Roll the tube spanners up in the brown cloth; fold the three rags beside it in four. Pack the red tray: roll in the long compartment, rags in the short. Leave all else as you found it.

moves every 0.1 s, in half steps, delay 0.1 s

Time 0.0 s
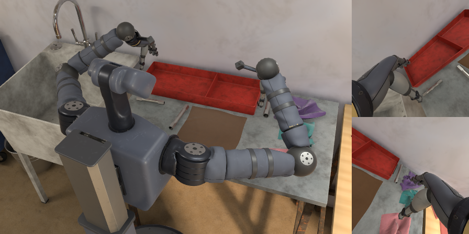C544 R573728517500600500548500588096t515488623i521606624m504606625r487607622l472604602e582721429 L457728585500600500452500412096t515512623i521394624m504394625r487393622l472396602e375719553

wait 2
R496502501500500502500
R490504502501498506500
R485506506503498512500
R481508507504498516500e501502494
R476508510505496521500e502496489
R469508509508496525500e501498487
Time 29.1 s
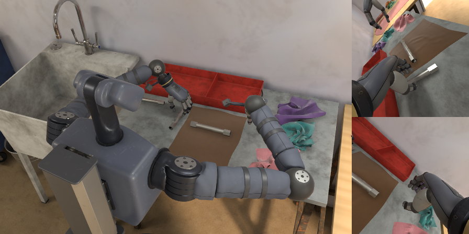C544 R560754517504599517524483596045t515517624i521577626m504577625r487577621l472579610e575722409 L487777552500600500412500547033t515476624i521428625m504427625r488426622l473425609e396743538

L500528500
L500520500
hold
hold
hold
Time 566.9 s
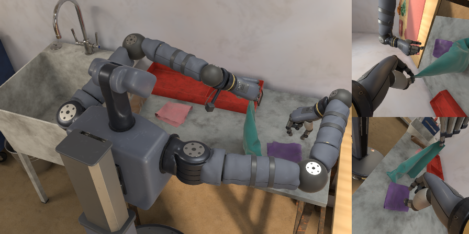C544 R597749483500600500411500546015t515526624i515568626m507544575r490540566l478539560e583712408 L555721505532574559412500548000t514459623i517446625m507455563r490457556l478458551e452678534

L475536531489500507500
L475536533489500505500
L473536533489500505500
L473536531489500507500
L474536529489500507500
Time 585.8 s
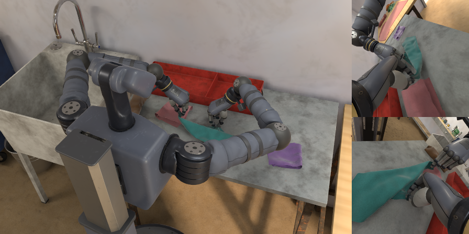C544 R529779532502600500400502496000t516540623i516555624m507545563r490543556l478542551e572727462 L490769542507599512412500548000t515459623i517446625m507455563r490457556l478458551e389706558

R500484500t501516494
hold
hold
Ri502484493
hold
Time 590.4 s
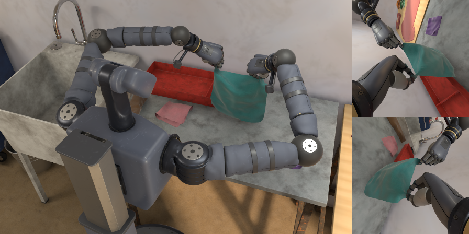C544 R569718532529582550413502549000t514542623i517555624m507545563r490543556l478542551e584707428 L529717554528582551412500548000t515459623i517445625m507455563r490457556l478458551e417681552

hold
hold
L500500500
hold
hold
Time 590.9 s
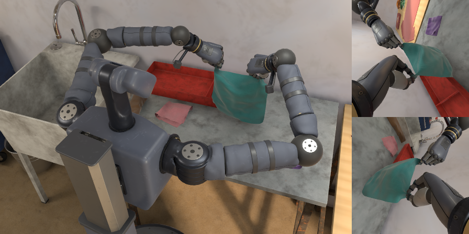C544 R569718532529582550413502549000t514542623i517555624m507545563r490543556l478542551e584707428 L529718554528582551412500548000t515459623i517445625m507455563r490457556l478458551e417681552

hold
R500508498 L498510499
R499518496 L497520497
R500526492 L495524495
R500526490 L494526493
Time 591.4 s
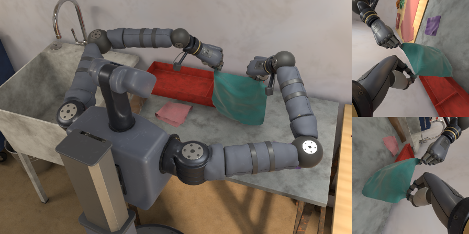C544 R568720532529582550413502549000t514542623i517555624m507545563r490543556l478542551e584708427 L528720554528582551412500548000t515459623i517445625m507455563r490457556l478458551e416682552

R497526488 L494528491
R495528489500500502500 L491528490
R495530487 L491530488498500500500
R492530485498500500500 L491528488
R491526482495500503500 L490526484495500503500
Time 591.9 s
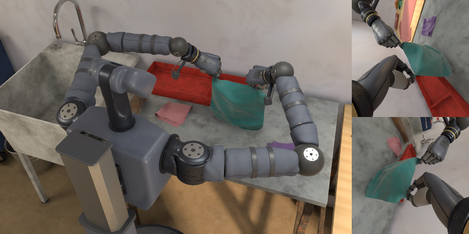C544 R567728529529582550413501549000t514542623i517555624m507545563r490543556l478542551e584711422 L526728551527582550412500548000t515459623i517445625m507455563r490457556l478458551e415685554

R489526480491500506500 L489526480489502507500e499506502
R490526478487500507500 L489528478487502507500e499506502
R490526478485500508500 L487526479485500508500e499508502
R489526478486500510500 L487526481485500508500
R487526481485500508500 L489526480485500508500
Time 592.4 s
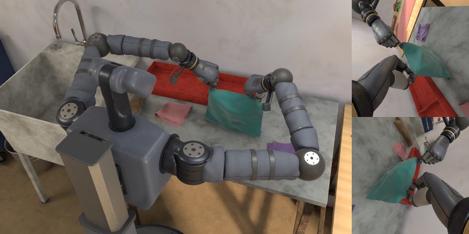C544 R564736523524588541413501549000t514542623i517555624m507545563r490543556l478542551e584712418 L523736545523588541412500548000t515459623i517445625m507455563r490457556l478458551e414687554

R489526480487500507500 L489526480487500507500
R489526482487500507500 L489526480487500507500
R491524482487500507500 L489524482487500507500
R490524484487500507500 L492524483487500505500
R492524485489500505500 L492522485489500505500
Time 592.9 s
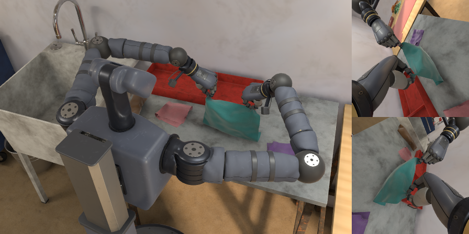C544 R561743517517594530413500549000t514542623i517555624m507545563r490543556l478542551e584713417 L520743539516594530412500548000t515459623i517446625m507455563r490457556l478458551e415691556

R493520487489500505500 L493520487489500507500
R493518487489500505500 L493518487489500507500
R493516489491500504500 L493516489491500504500
R496510493 L497510495
hold
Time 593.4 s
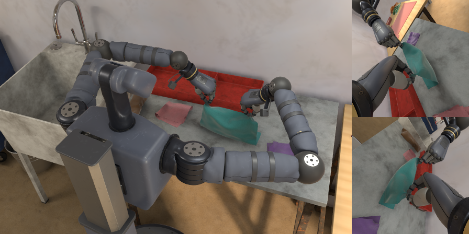C544 R559749513513597521413501549000t514542623i517555624m507545563r490543556l478542551e583714418 L518749536512597521412500548000t515459623i517446625m507455563r490457556l478458551e415695556

L500500498
hold
hold
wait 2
R498506500497498503500 L495506497497498503500
R496514499493496504500 L492514492495496503500
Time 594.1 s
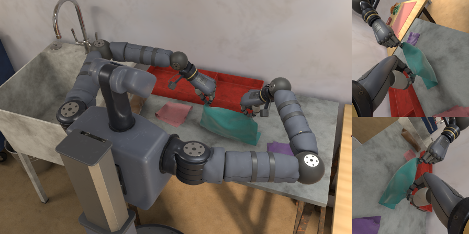C544 R559749513513597520413501548000t514542623i517555624m507545563r490543556l478542551e583715418 L518749536512597521412500548000t515459623i517446625m507455563r490457556l478458551e415696556

R496520499493494504500 L491520490493494504500e498502500
R496520499491494504500e501498512 L492522492491494504500e496500501
R495522497489496505500 L491522490491496504500e499510502
R495524497489498505500 L491526490489498505500e497516503
R497530497487498505500 L494528493487498505500e505524503
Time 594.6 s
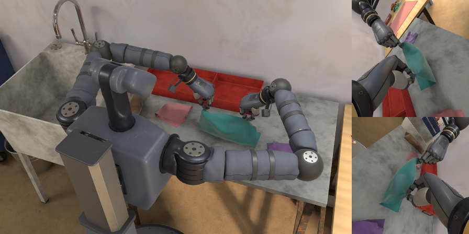C544 R558754512508599513411501545000t514542623i517555624m507545563r490543556l478542551e584715421 L515754533507599514410500544000t515459623i517446625m507455563r490457556l478458551e415697557

R499530496487498507500 L497530497487498507500e505526503
R497532497487500507500 L497532497485500508500e509528502
R497534497487500507500 L497534497485500508500
R500530502491500504500 L500530502
R504530509 L504530507
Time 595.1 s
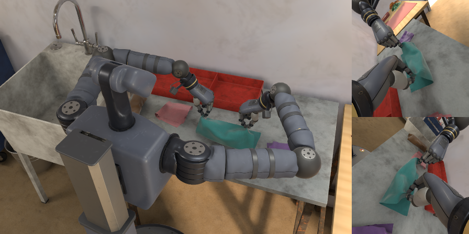C544 R557764511501600500410500544000t514542623i517555624m507545563r490543556l478542551e583718426 L514764531500600500410500543000t515459623i517446625m507455563r490457556l478458551e416705557

R509528518 L508526517500500500500
R512524524 L512524524
R512522526 L513524528
R512522526 L513522528
R510520526 L512520526
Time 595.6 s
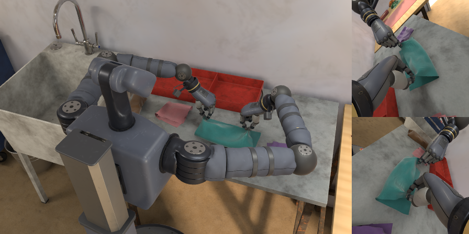C544 R560771517500600499410501544000t514542623i517555624m507545563r490543556l478542551e582721432 L517771537500600500410500543000t515459623i517446625m507455563r490457556l478458551e419711557

R510518524 L512518524
R511518522 L510518522
R510518522 L510516522
R509516520 L509516518e512510497
R506516517 L506518515e510510498
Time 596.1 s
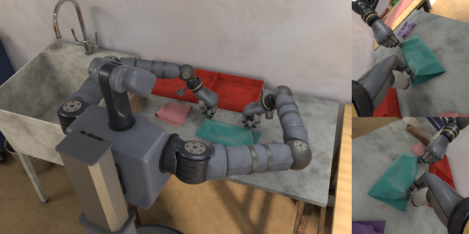C544 R563776523501600499410501544000t514542623i517555624m507545563r490543556l478542551e581724439 L520776543500600500410500543000t515459623i517446625m507455563r490457556l478458551e422716556

R507518513 L505518513e510508498
R505516511 L505514511
L504508507
R500502502
hold
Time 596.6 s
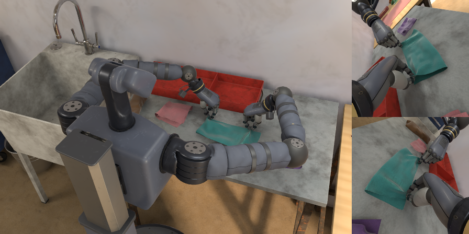C544 R564780526501600499410501544000t514542623i517555624m507545563r490543556l478542551e580725441 L521780546500600500410500543000t515459623i517446625m507455563r490457556l478458551e423717556

hold
R501502498500500502500 L500502498
R503504497 L502506500
R503506497503500503500 L504508499
R501508498 L503506497
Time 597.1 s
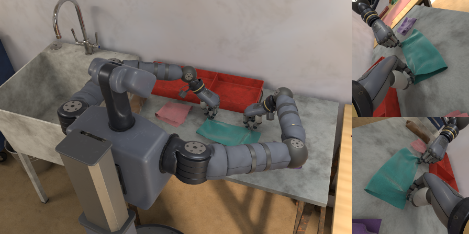C544 R565780526500600500410500544000t514542623i517555624m507545563r490543556l478542551e580726441 L522780546500600500410500543000t515459623i517446625m507455563r490457556l478458551e423718556

R501508498500500502500 L500508498
R498508499500498502500 L498508500
R494508501 L497508503
R495506503500500502500 L497506503
hold
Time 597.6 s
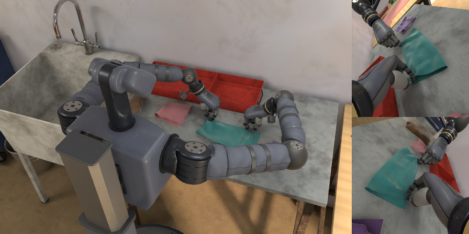C544 R564783526497600501410497543000t514542623i517555624m507545563r490543556l478542551e580727441 L521783546500600500410500543000t515459623i517446625m507455563r490457556l478458551e424719555

L498502500
hold
hold
R500502502500500502500
R500502502503502505500t502509497i501489496m500500502r500499502l500499501
R504502499t501498500i499500499m500499507r500498506l501497503
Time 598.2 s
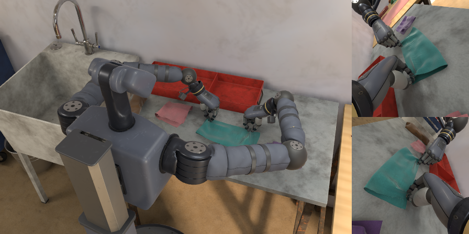C544 R564783526496600502410495543000t514542623i517555624m507545563r490543556l478542551e580728441 L521783546500600500410500543000t515459623i517446625m507455563r490457556l478458551e423719555

R509502496t501491501i499506501m500499506l501498507
R511502495t501485501i498512501m499499508
R511500495t501488502i498509502r500500502l500500504
R511502495t501485501i499508500r500500502
R511502495t500487501i499503500m500500502l500500502
